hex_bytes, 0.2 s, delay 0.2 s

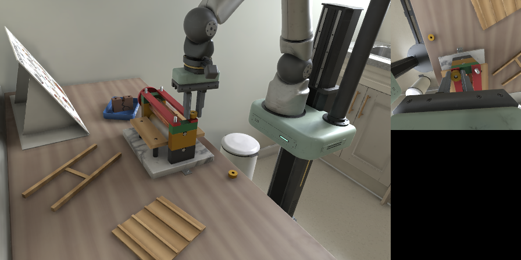R 21 340 671, 0 100 0, -91 0 -43, 23. Base. Camera 506, 4 50 86, 100 -8 0

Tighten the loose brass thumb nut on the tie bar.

800800800800800975FFE800800800
